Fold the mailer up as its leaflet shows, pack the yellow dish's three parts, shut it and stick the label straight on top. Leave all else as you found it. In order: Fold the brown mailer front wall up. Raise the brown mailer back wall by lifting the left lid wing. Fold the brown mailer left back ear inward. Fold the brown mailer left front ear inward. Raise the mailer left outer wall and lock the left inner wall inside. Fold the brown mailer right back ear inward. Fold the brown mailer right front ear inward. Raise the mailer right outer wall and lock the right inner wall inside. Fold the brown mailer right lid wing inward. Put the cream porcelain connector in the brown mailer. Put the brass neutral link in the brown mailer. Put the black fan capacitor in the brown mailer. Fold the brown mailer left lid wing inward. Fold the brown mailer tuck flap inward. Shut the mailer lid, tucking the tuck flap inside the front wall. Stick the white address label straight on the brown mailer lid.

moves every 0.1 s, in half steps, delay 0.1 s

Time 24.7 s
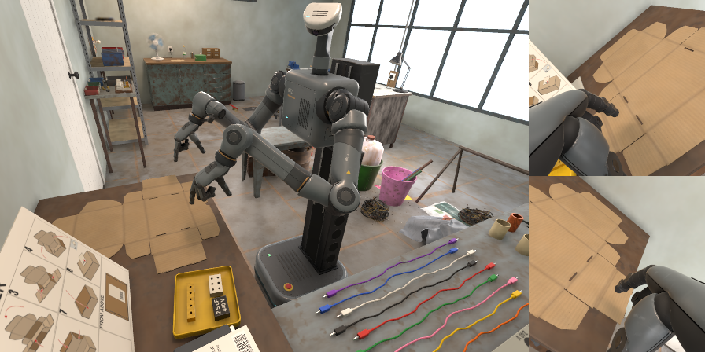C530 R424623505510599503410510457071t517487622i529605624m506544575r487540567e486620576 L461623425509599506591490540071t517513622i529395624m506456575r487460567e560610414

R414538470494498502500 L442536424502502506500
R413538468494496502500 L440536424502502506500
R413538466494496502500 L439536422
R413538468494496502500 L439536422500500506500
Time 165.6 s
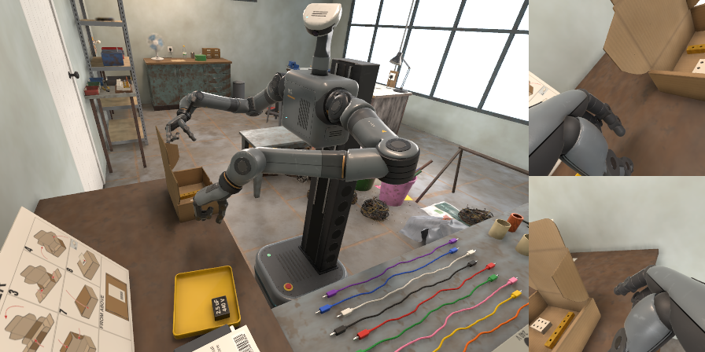C530 R413615524541564435415500447069t516487622i529601625m506543575r487540567e489600616 L467625401500600500600500503016t517476624i525431625m506457575r487460567e580567393

L526500380500468500500
L526502381499470498500
L526504386499470498500
L525512395498472501500
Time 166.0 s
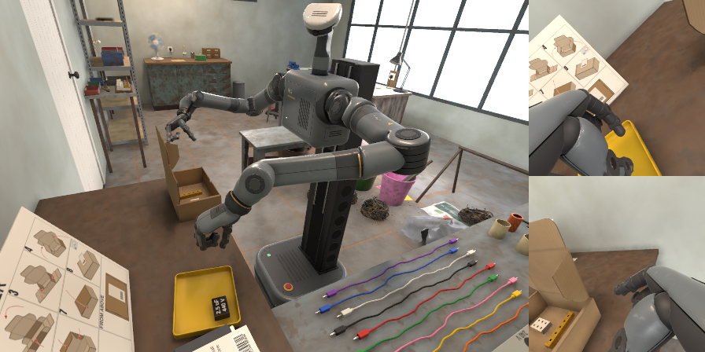C530 R413615524541564435415500447069t516487622i529601625m506543575r487540567e489600616 L474625375500600500597500526016t517476624i525431625m506457575r487460567e585561394

L524522404498476501500
L522532415500478500500
L519536425500480500500
L513528450497488499500
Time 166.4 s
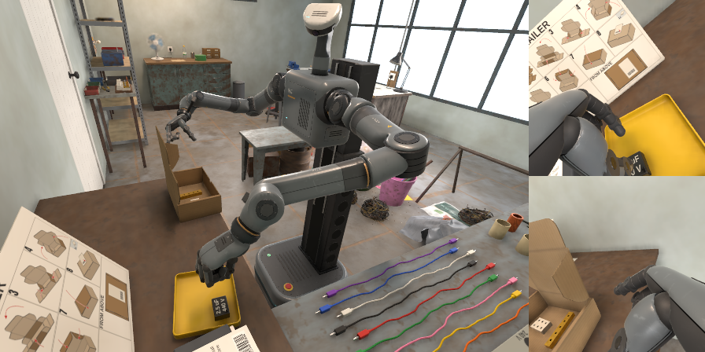C530 R413615524541564435415500447069t516487622i529601625m506543575r487540567e489600616 L479631353500600501590500545016t517476624i525431625m506457575r487460567e584565394

hold
hold
L501498502500500500500
hold
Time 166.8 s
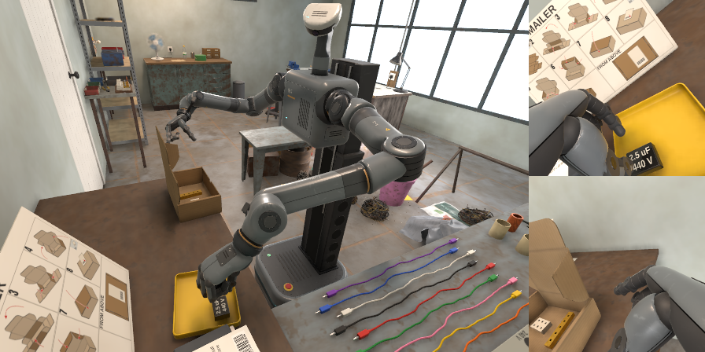C530 R413615524541564435415500447069t516487622i529601625m506543575r487540567e489600616 L480633351500600500589500546016t517476624i525431625m506457575r487460567e584566394

L500500500
Lt500501500i500499500
L500510500t500507500i501493500
L500522500t500508500i501492500
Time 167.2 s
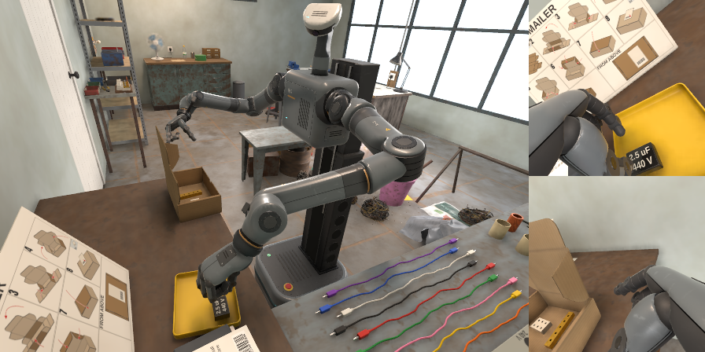C530 R413615524541564435415500447069t516487622i529601625m506543575r487540567e489600616 L480633350500600500589500546016t517477624i526431625m506457575r487460567e584566394

L502532499
L501532497500498500500i500497500
L501530497
L502530499
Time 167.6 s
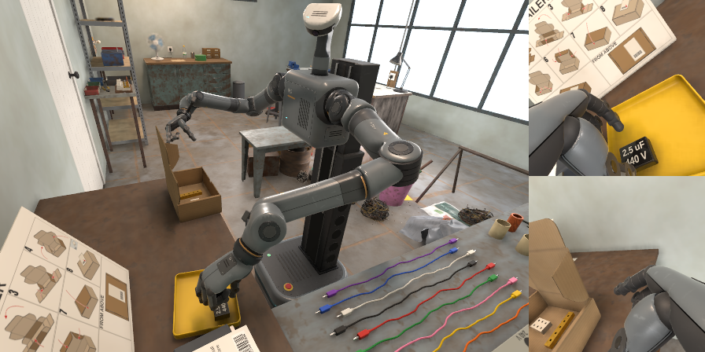C530 R413615524541564435415500447069t516487622i529601625m506543575r487540567e489600616 L480640350501600500588499547028t517484624i526423625m506457575r487460567e583570394

L502530499
L500528500
L500528500
L500526500
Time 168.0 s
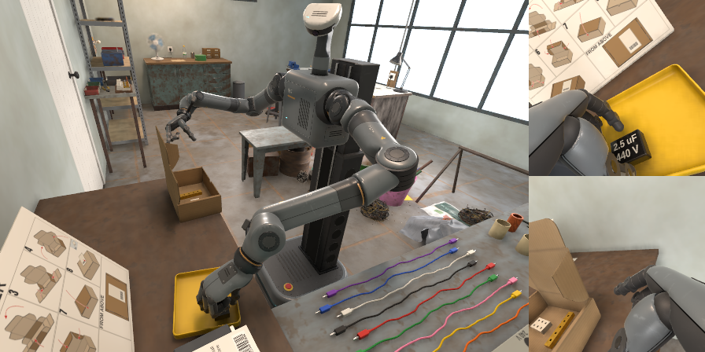C530 R413615524541564435415500447069t516487622i529601625m506543575r487540567e489600616 L481647350500600500588499547028t517484624i526423625m506457575r487460567e582574395

L500518500
hold
hold
Lt500495500i499504500
Lt500494500i499505500
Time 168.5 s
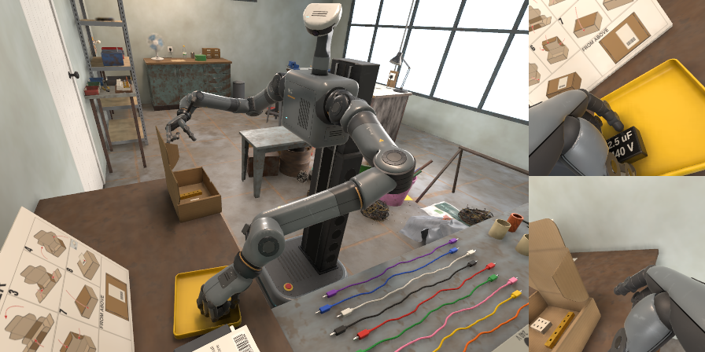C530 R413615524541564435415500447069t516487622i529601625m506543575r487540567e489600616 L480648350501600500588499547028t517484624i526423625m506457575r487460567e581575395

hold
Lt500495500i499505500
Lt500495500i499505500
Lt500495500i499505500
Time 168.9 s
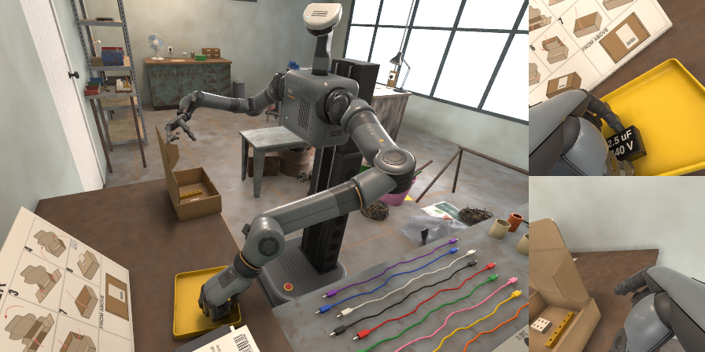C530 R413615524541564435415500447069t516487622i529601625m506543575r487540567e489600616 L481648350501600500588499547020t516480624i526429625m506457575r487460567e581575395

Lt501497499i500502499
Lt501490498i499509498m500500498r500500498
Lt502482496i499516495m500500497r500500497
Lt502479495i498518494m500500497
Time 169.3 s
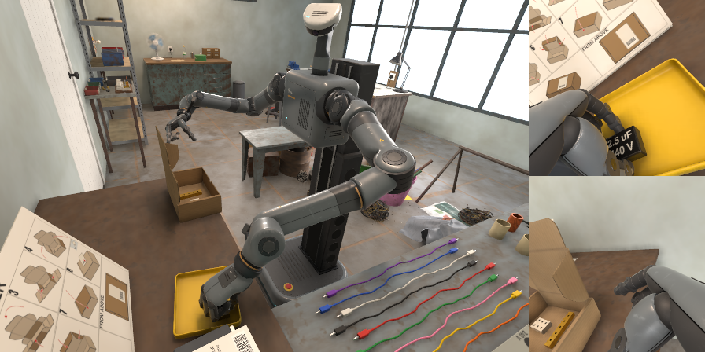C530 R413615524541564435415500447069t516487622i529601625m506543575r487540567e489600616 L481648350501600500588499547019t516479624i526431625m506456575r487460566e581575395

Lt503479495i499518494m500500497r500500497
Lm500500497r500500497
Lm500500497r500500497
Lm500500497r500500497
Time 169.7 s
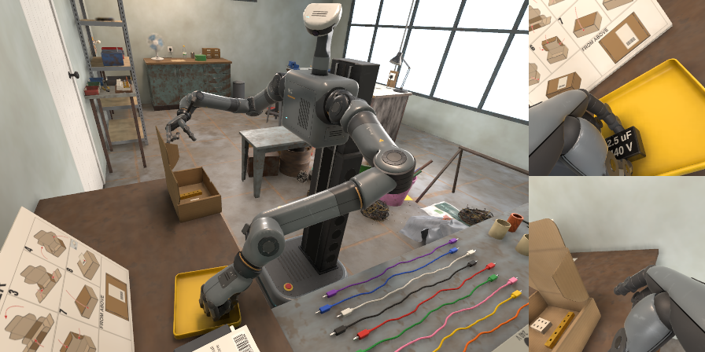C530 R413615524541564435415500447069t516487622i529601625m506543575r487540567e489600616 L481649350501600500588499547017t515478623i525432624m506456571r487460562e581575395

L500494500
L500470500m500500497r500499497
L497444510e513460495
L495422534498496501500m500500497r500499498
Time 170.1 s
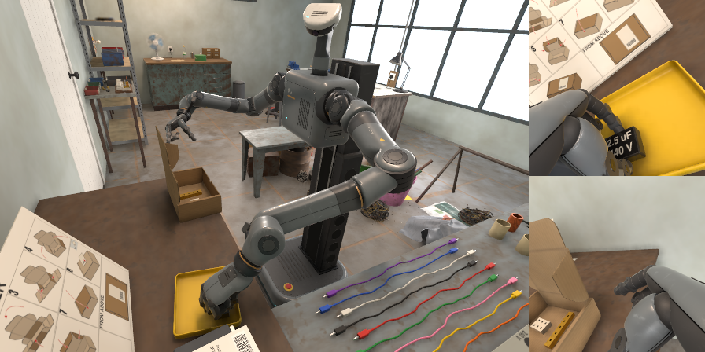C530 R413615524541564435415500447069t516487622i529601625m506543575r487540567e489600616 L480646350501600500588499547017t515478623i525432624m506456567r487459559e582574395

L490416559500494500500
L485424580500494500500
L480444595502494499500m500499499r500499499
L477468605502494499500
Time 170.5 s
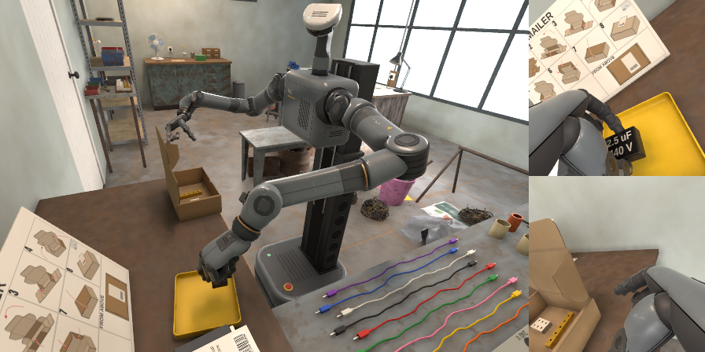C530 R413615524541564435415500447069t516487622i529601625m506543575r487540567e489600616 L478628364500600499586500551017t515478623i525432624m506456564r487458557e586563394

L472484609500494500500
L471496611500492500500
L470498614502492499500
L470498614502494499500
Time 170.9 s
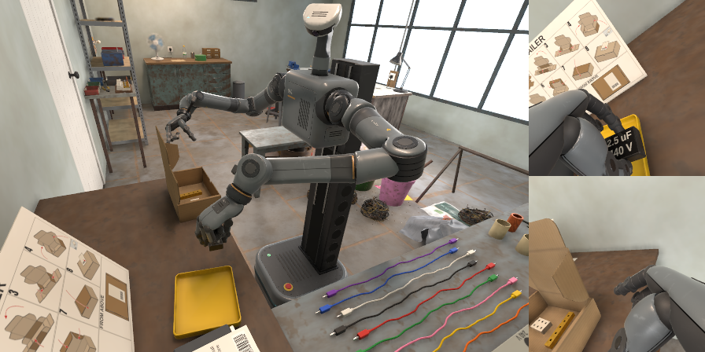C530 R413615524541564435415500447069t516487622i529601625m506543575r487540567e489600616 L472625385500600499584500555017t515478623i525432624m506455564r486457556e584567394

L472500613502494499500e448548504
L472500613500494500500t505479495i498518494e439548508
L472498613500494500500
L472498613502494499500
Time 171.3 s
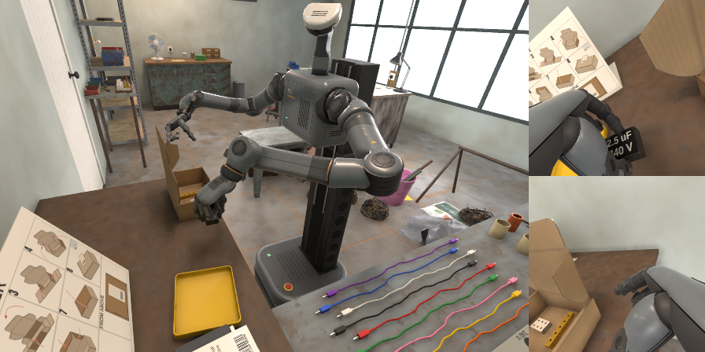C530 R413614524541565435415500447069t516487622i529601625m506543575r487540567e489599616 L465625409500600500581500559017t515478623i525432624m506455564r486457556e572578395

L470498609502494499500
L467500606502494499500
L462500599500494500500e408532539
L457500591500496500500
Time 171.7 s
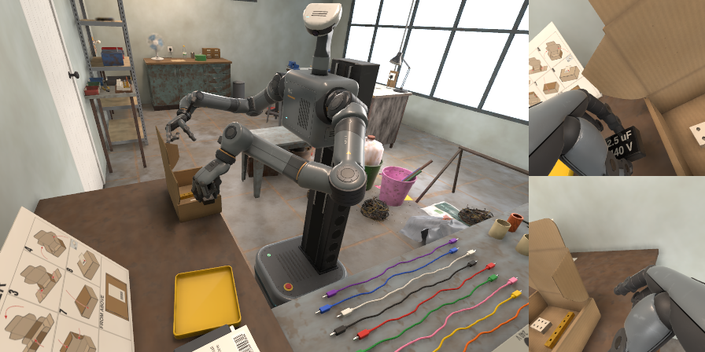C530 R413615524541565435415500447069t516487622i529601625m506543575r487540567e489600616 L458624433500600500578500563017t515478623i525432624m506455564r486457556e555589400

L452500584500496500500
L451500580
L451500580502498499500
L453500581502496499500e425502558
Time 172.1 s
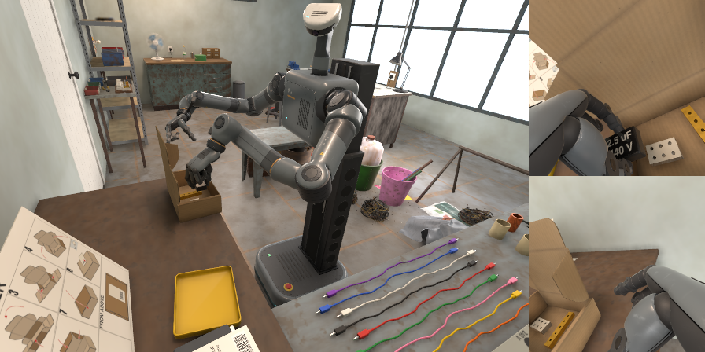C530 R413615524541565435415500447069t516487622i529601625m506543575r487540567e489600616 L448624452500600500576500566017t515478623i525432624m506455564r486457556e535594410

L452500582e429496561
L451500580500498500500e435494565
L454506577500496500500e443494566
L461520566e456498559
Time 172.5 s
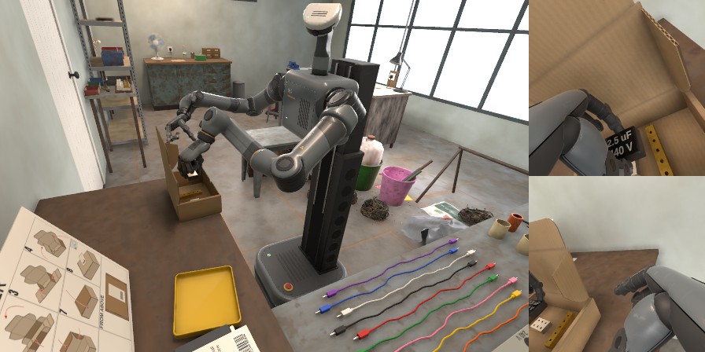C530 R413615524541565435415500447069t516487622i529601625m506543575r487540567e489599616 L435625471501600500574500568017t515478623i525432624m506455564r486457556e516593427

L471540549501498502500e474506546
L486560525e496516525
L496570506e510522509
L501578497t506479495e515524505
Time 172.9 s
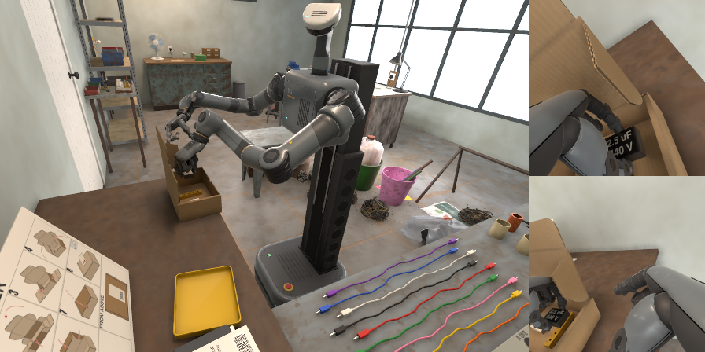C530 R413615524541564435415500447069t516487622i529601625m506543575r487540567e489600616 L430633480500600500573500569017t515478623i525432624m506455564r486457556e513595434

L502568499e513520506
L502544499
L502524499
L500514500
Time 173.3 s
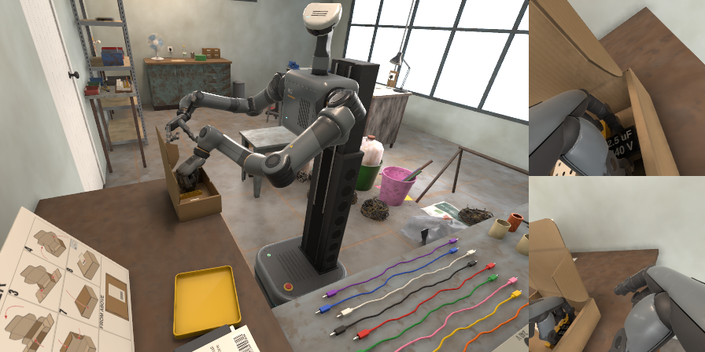C530 R413615524541564435415500447069t516487622i529601625m506543575r487540567e489600616 L430647480500600500573500569017t517478624i525432624m506455564r486457556e516599435

L500512500
hold
hold
hold
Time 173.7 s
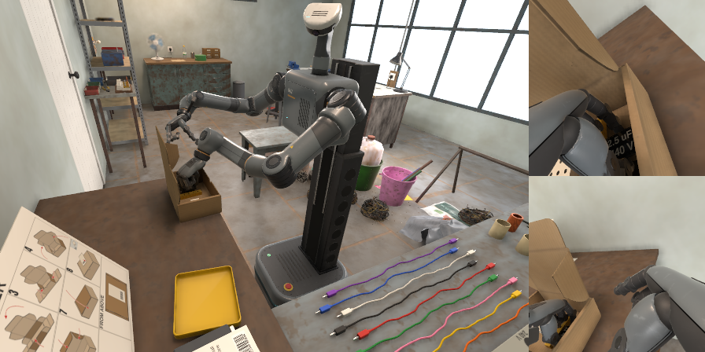C530 R413614524541564435415500447069t516487622i529601625m506543575r487540567e489600616 L430648480500600500573500569017t517478624i525432624m506455564r486457556e516600436

L500500500
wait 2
Lt503479495
Lt502485497i499513497
Lt501496499i500504499
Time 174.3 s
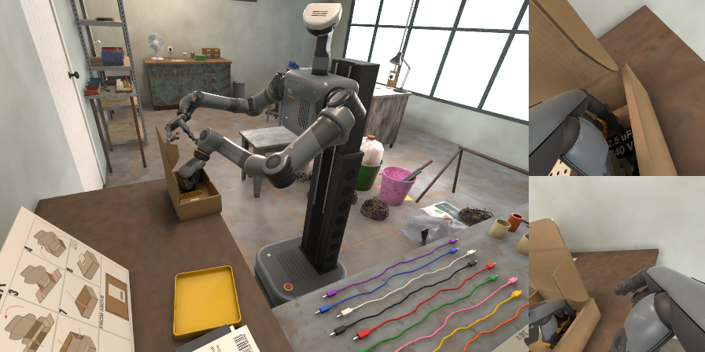C530 R413615524541564435415500447069t516487622i529601625m506543575r487540567e489600616 L430648480500600500573500569017t517478624i525432624m506455564r486457556e516600436

Lt501501500i500499500
Lt501502500i500499500
Lt500502500i500498500
Lt500502500i500498500
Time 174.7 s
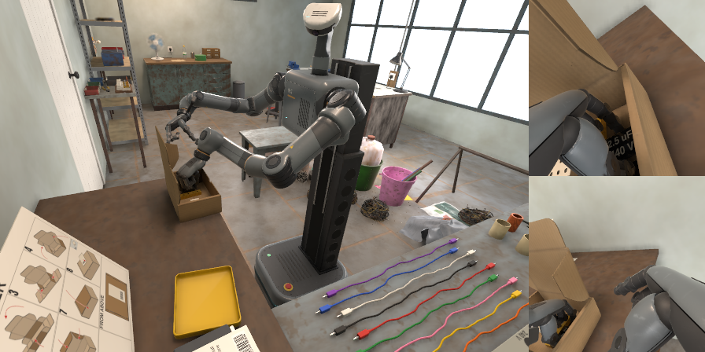C530 R413615524541564435415500447069t516487622i529601625m506543575r487540567e489600616 L430648480500600500573500569021t517481624i526431625m506455564r486457556e516600436

Lt500505500i501493500m500500502r500501502
Lt500506500i501490500m500500506r500501505
Lt500504500i501489500r500500506
Li501491500m500500506r500501505
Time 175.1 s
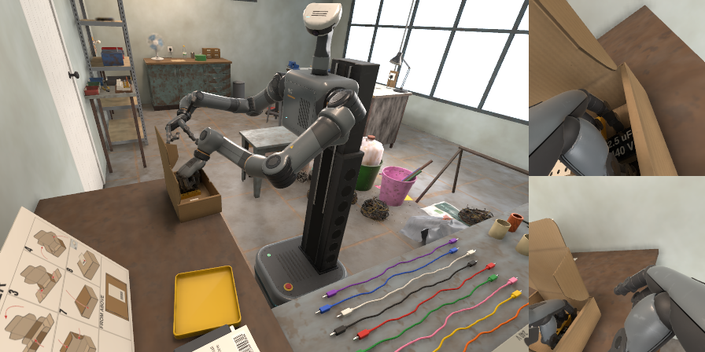C530 R413615524541564435415500447069t516487622i529601625m506543575r487540567e489600616 L430648480500600500573500569031t517486624i526421625m506456569r487458561e516600436

Lm500500505r500501505
Lm500501504r500501504
R502500499502500499500 L500496500i500499500
R512502491508498504500 L500482500i500501500m500500502
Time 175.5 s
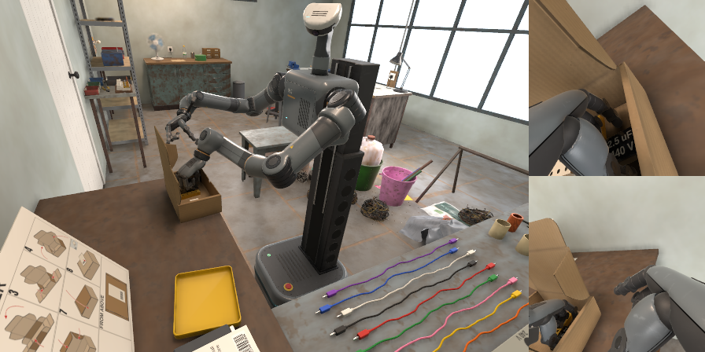C530 R413615524541564435415500447069t516487622i529601625m506543575r487540567e489600616 L430648480500600500573500569034t517487624i527416625m506456574r487459566e516600436

R520502486511496507500 L502460499i500504500m500500501
R523504483514496508500 L501434497
R523504483514496510500 L502414495i500503500
R523504483514496510500 L508410488505502502500e497476474
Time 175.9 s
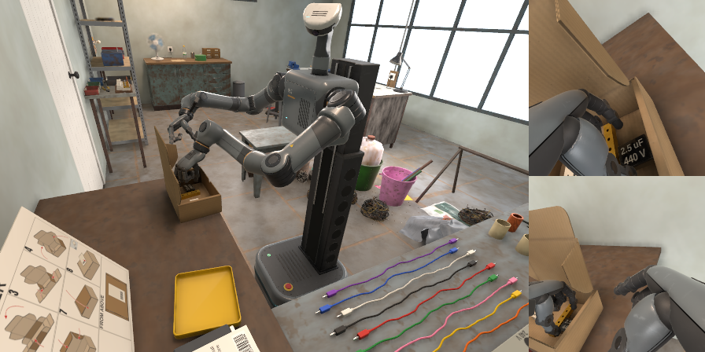C530 R417616521539572442417501445069t516487622i529601625m506543575r487540567e489598617 L430638480500600500573500569032t517487624i527420625m506456575r487459566e515598435

R523504483514496508500 L521420471511504507500e519486453
R525504482515496507500 L543448437523506515500e570510418
R525504480515498507500 L562476409534508522500e623526395
R527504479515498507500 L570488397539510524500
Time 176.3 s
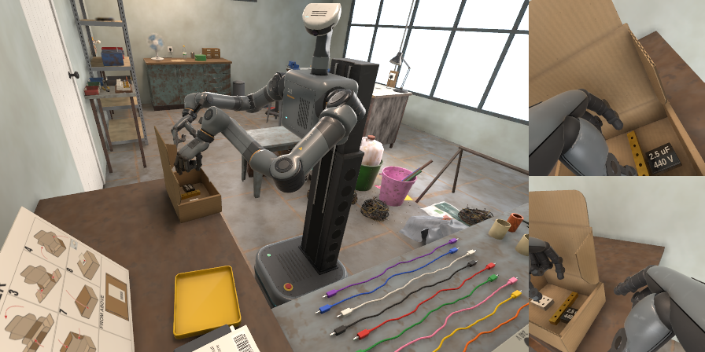C530 R422617518535581453418502443069t516487622i529601625m506543575r487540567e488595618 L438623469490598516576497565032t517487624i527420625m506456575r487459566e529598418

R527504479514496510500 L572492396539512524500
R523504483514496510500 L572492401537512525500
R522506485514496508500 L569492404537512525500e679472448
R524506485514496508500 L568492402537512525500
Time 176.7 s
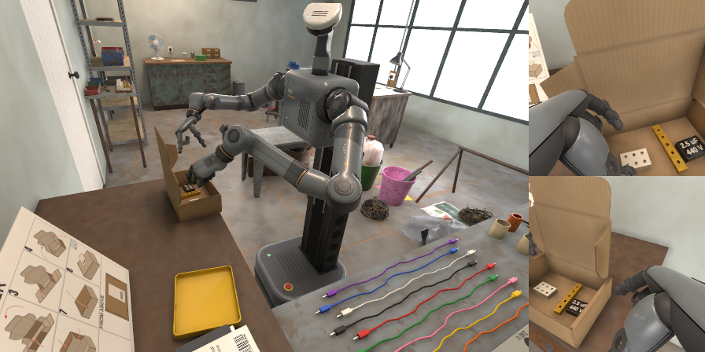C530 R427618514531587461419502441069t516487622i529601625m506543575r487540567e487594618 L452621450476588541581495558032t517487624i527420625m506456575r487459566e558599405

R527506475516496509500 L561494405536512523500
R531512452519498512500 L530496425533510520500
R536520431520498514500 L495500442528506517500
R536524420523498515500 L477502451525506516500
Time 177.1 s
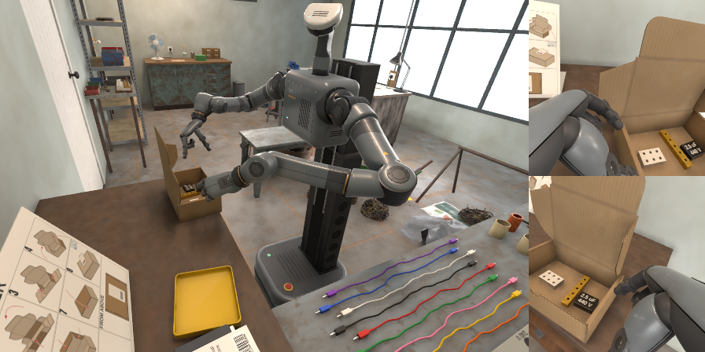C530 R434621507524593474420504440069t516487622i529601625m506543575r487540567e483594615 L462619434468570564587495549032t517487624i527420625m506456575r487459566e587587400

R536524418523498517500 L477504451525506514500
R540522419523498517500 L481502449525506514500
R543522420521500518500 L483500449525506516500
R539524421521500518500 L482500451525506516500
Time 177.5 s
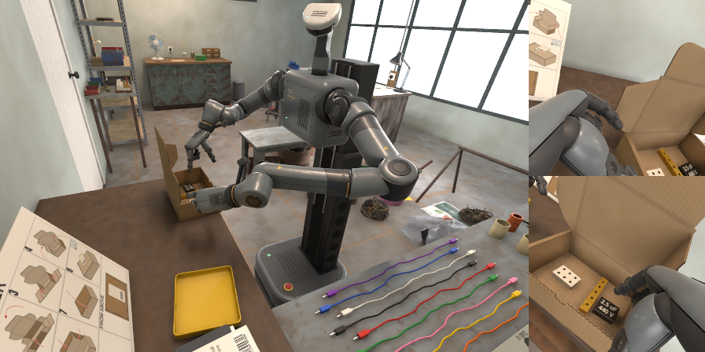C530 R442626490512599491420504440069t516487622i529601625m506543575r487540567e474600599 L457620423464553577590497544032t517487624i527420625m506456575r487459566e586582398

R534530430520498514500 L480502456523506515500e472564523
R517544453512498510500 L473502463518506513500e463552520
R503558480 L467500474512504508500
R496562495 L464500494
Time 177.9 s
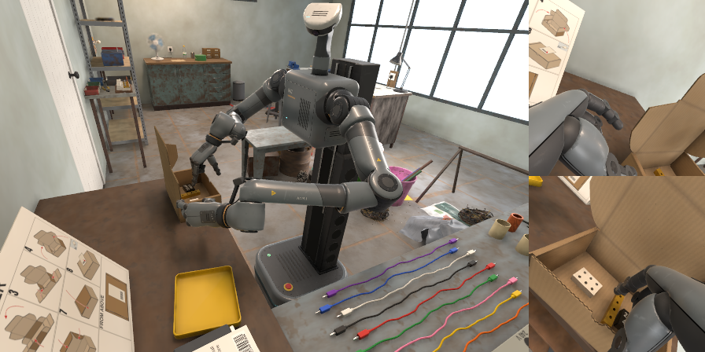C530 R447635478503600503420504440069t517487622i529601625m506543575r487540567e469604582 L452619414463536585592500540032t517487624i527420625m506456575r487459566e581594402

R494558500500500500500 L468500512
R496548500 L476500522500500500500
R497538499 L484500527
R500532500 L488500530
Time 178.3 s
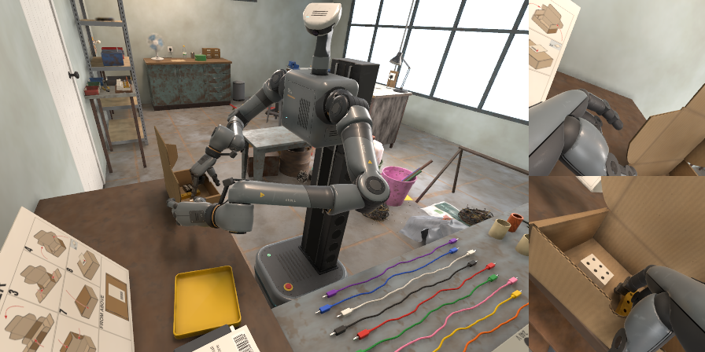C530 R446646477503600503420504440069t517487622i529601625m506543575r487540567e472607581 L445619417463535586592500539032t517487624i527420625m506456575r487459566e574597403

R500528500 L489498528
R501524502 L492500518
Ri500505498
Ri500505498
